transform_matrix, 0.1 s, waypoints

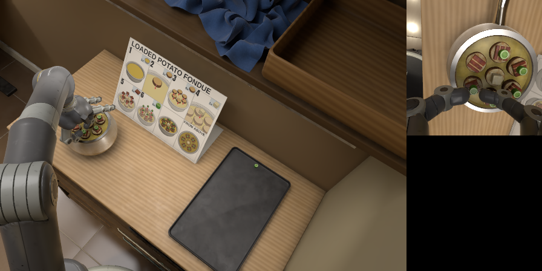R 374 518 921, 7 3 -100, 92 37 8, 13, tips 0 -19 158, 30 123 158, 0 17 161, -30 123 159. Base. Camera 285 -141 1923, 36 35 -87, 79 -61 8
matrix: -0.374 0.925 0.073 0.374 0.928 0.373 0.030 0.518 0.000 0.079 -0.997 0.921; gripper: 0.013; thumb: 0.000 -0.019 0.158; index: 0.030 0.123 0.158; middle: 0.000 0.017 0.161; ring: -0.030 0.123 0.159
base: 0.000 0.000 0.000

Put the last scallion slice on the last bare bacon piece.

matrix: -0.374 0.925 0.073 0.380 0.928 0.373 0.030 0.501 0.000 0.079 -0.997 0.952; gripper: 0.014; thumb: 0.000 -0.020 0.158; index: 0.030 0.124 0.157; ring: -0.030 0.124 0.158
base: 0.001 0.000 0.000
